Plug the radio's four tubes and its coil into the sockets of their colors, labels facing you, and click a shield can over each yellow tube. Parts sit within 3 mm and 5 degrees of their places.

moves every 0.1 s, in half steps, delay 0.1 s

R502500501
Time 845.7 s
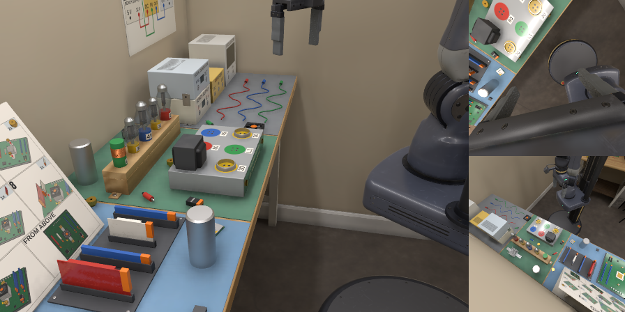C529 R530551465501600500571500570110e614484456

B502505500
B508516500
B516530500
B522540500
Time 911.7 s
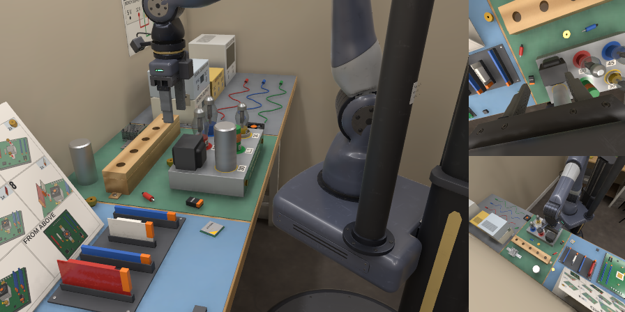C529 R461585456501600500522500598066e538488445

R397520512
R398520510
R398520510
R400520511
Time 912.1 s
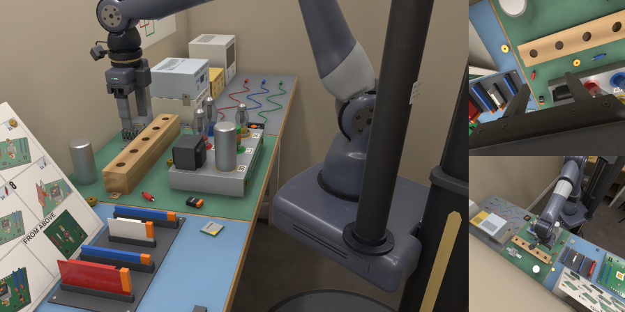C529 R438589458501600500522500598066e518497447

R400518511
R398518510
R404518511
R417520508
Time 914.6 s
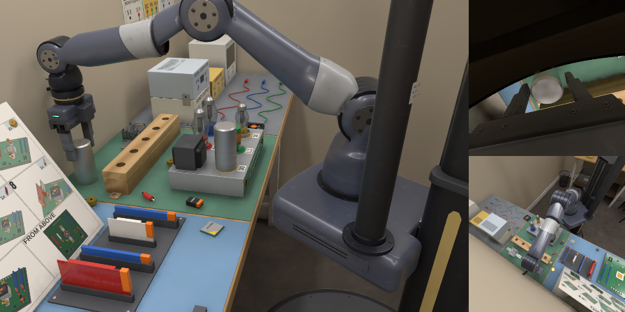C529 R405610462500600500522500598066e486528451

hold
R503496499501500503460
R503498499501500503460
R503498499500500500460
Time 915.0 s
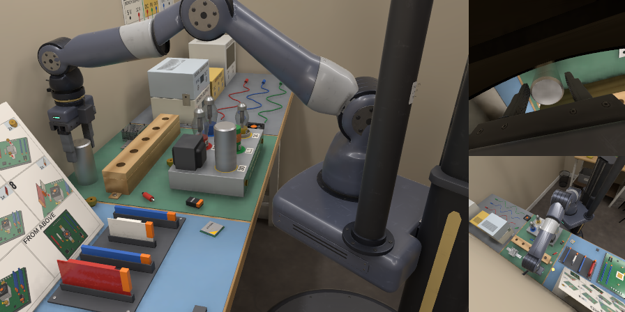C529 R405610461499600500522500598061e486528451

R502498501500500500460
R502498501500500500460
R504498502500500500490
R502498501500500500490
R503498499500500500490
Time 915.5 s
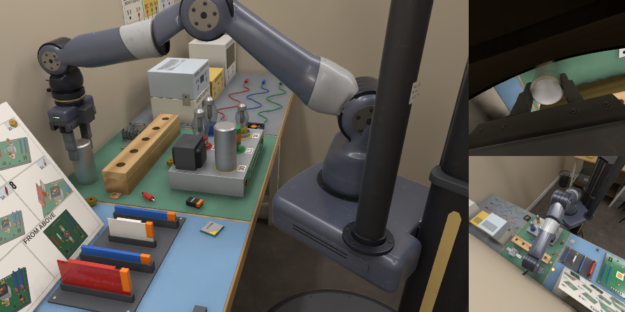C529 R405611462500600500522500598049e486528451

hold
hold
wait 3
R502482501
R504460502
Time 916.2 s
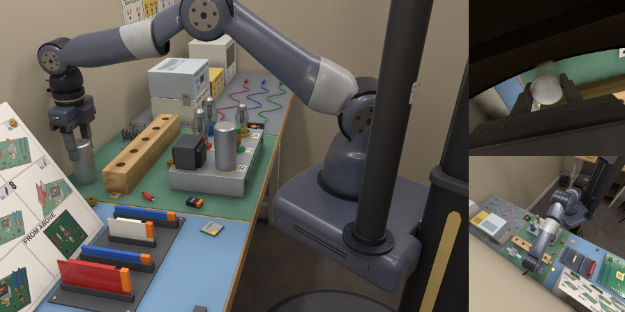C529 R405610461500600500522500598049e486528451

R512432504
R521412507
R540406514
R560416520
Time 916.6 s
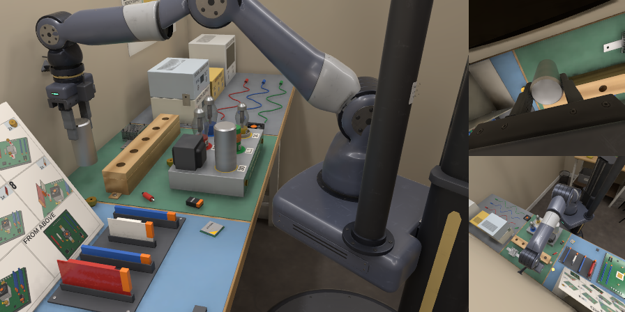C529 R408595463499600500522500598049e489522451

R578432527
R589450533
R597458535
R597462535
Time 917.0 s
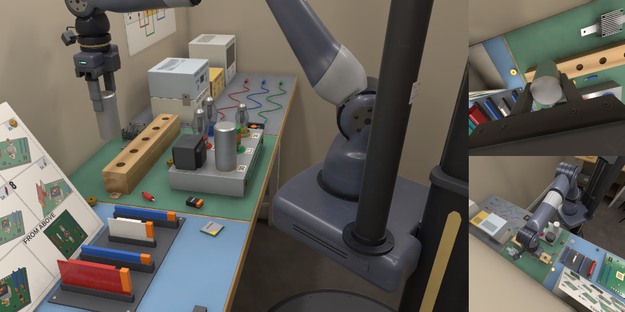C529 R425582469499600500522500598049e504507452

R599462536
R597464535
R595464534
R597464535
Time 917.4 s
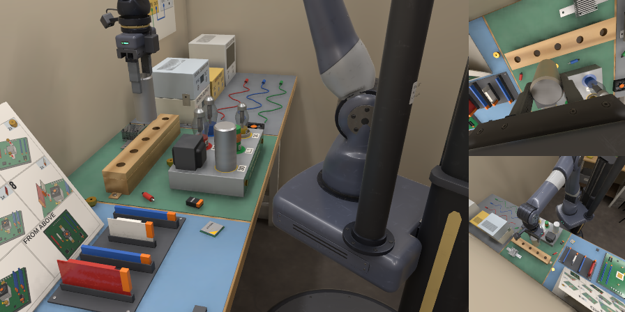C529 R446574477499600500522500598049e522495453

R597462535
R596462536
R594464536
R597464535
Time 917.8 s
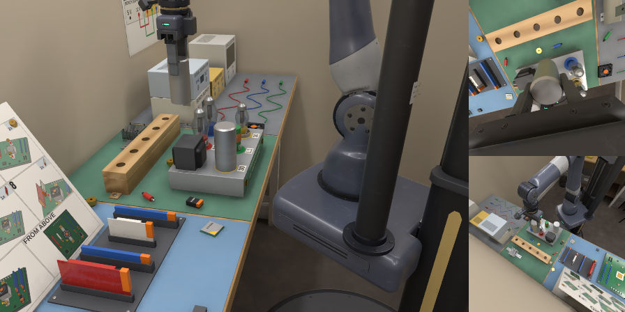C529 R466566484499600500522500598049e540488451

R597464535
R594466536
R596476536
R592492535
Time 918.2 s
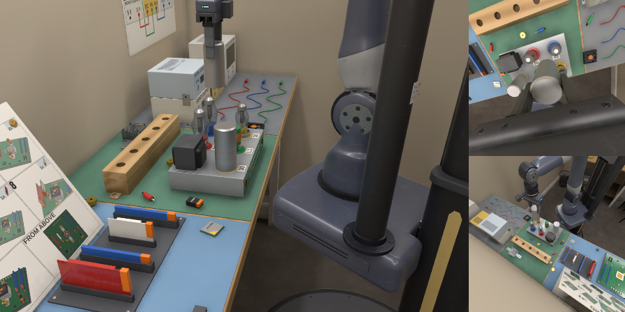C529 R487559492499600500522500598049e555485446

R574526527
R548556520
R523558512
R509542505
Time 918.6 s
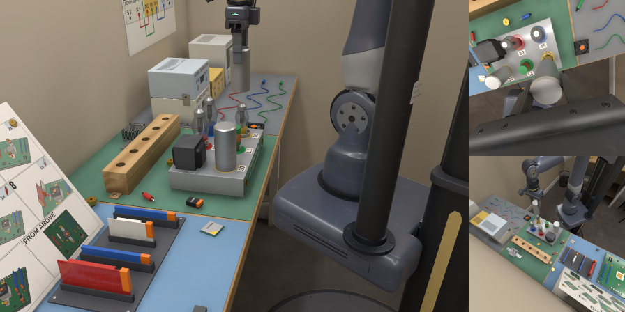C529 R501566497500600500522500598049e561484442

R502520501
R502506501502500501500
hold
hold
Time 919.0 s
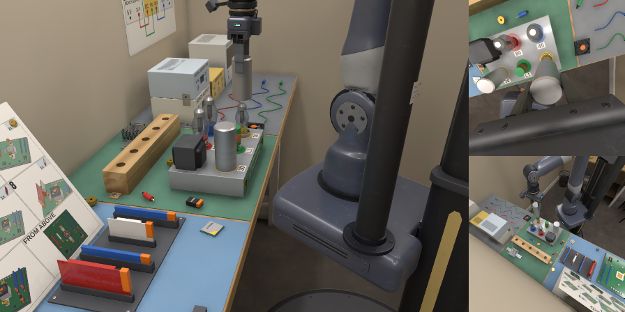C529 R502571497499600501522500598049e560484443

hold
hold
R500500500
R498500499
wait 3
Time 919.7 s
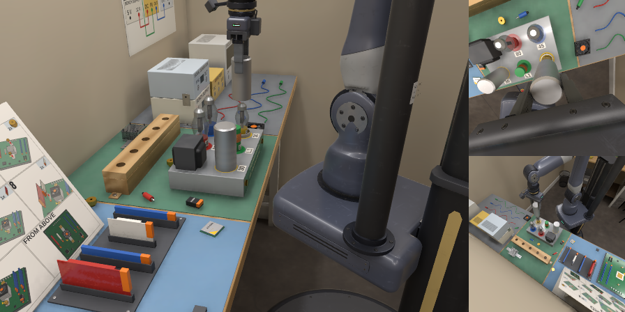C529 R501571497499600501522500598049e560484443

R502514501
R504532502497500501500
R502550501
R502562501
R502566501
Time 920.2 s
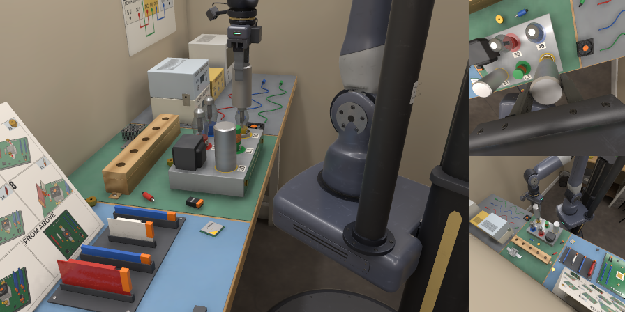C529 R501577497499600499522501598049e558484445

R502564501
R500552500
R500536500
R502526501
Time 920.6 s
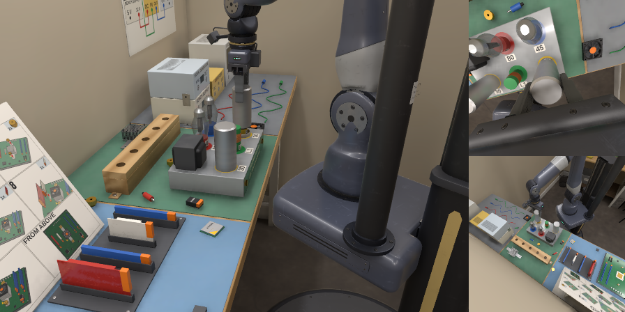C529 R501591497499600499522501598049e553485450

R502522501
R503520499
R501520498
R500520500
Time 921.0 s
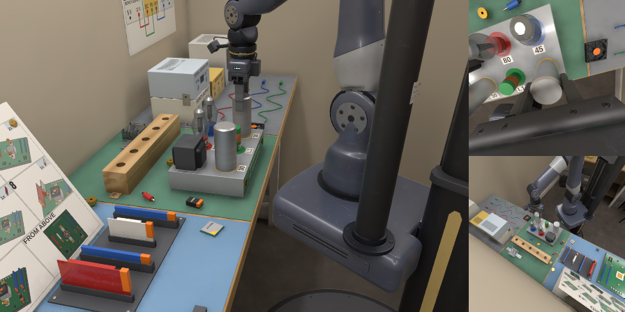C529 R501596497499600499522501598049e551486452

R500520500
hold
hold
R502514501
R502510501
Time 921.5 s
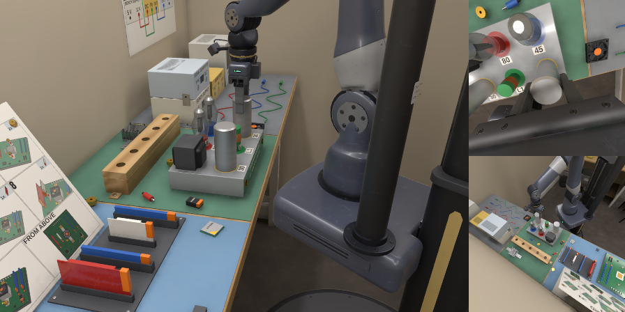C529 R501597497499600500522501598049e550486453

R502504501
R502498501
hold
hold
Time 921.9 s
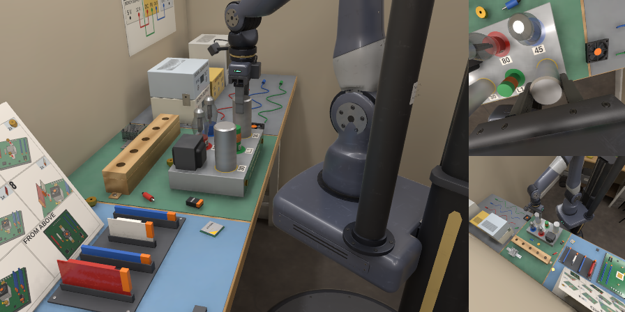C529 R501597497499600500522501598049e551486452

R502498501500500500517
hold
hold
hold
hold
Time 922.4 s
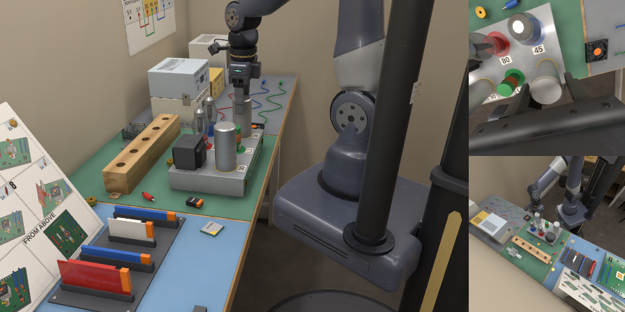C529 R502597497499600500522501598066e551486452

hold
R500484500
R502464501
R503434499
R507414499500500500524
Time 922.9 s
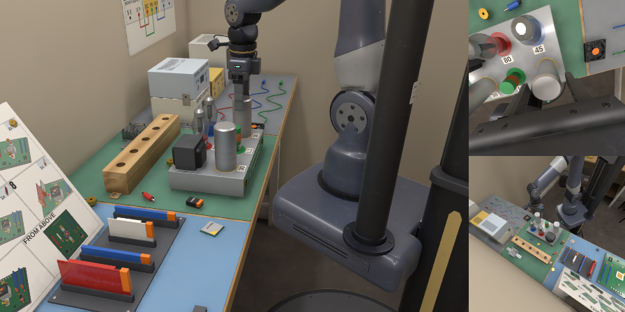C529 R502593497499600500522501598066e552485451

R521408495
R533416492
R533436492
R528462494
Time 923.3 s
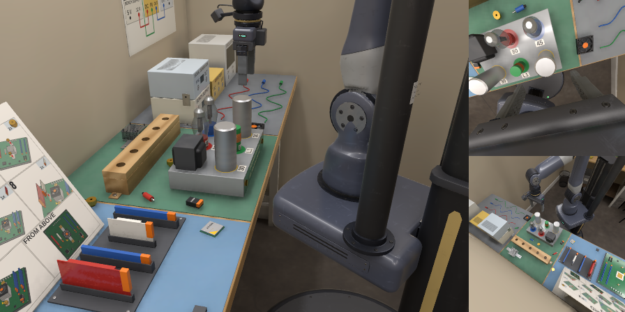C529 R505574496499600500522500598089e562484442

R514484498
hold
hold
hold
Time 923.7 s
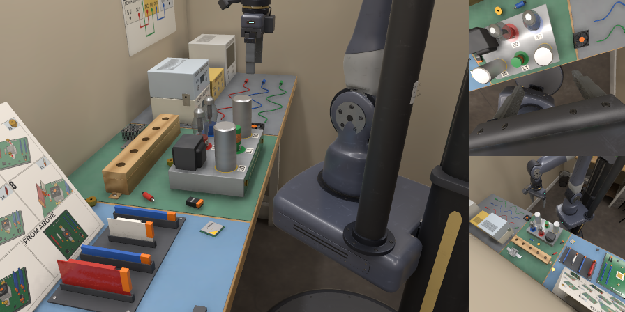C529 R509569496499600500522501598090e566484438

hold
hold
hold
hold
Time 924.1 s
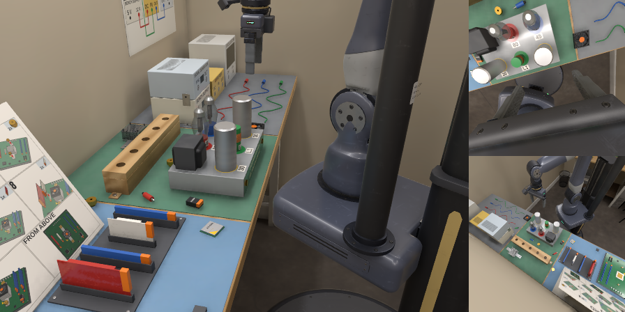C529 R509569496499600500522501598090e565484438

hold
hold
hold
hold
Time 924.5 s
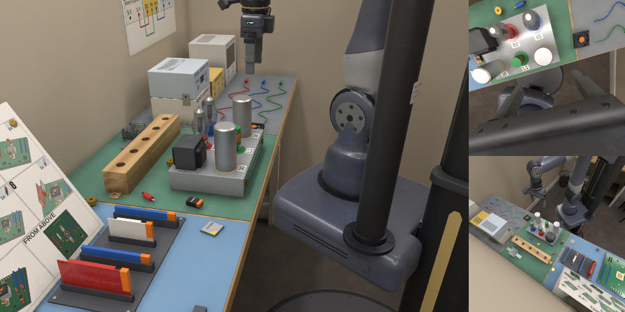C529 R509569496499600500522501598090e565484438

done
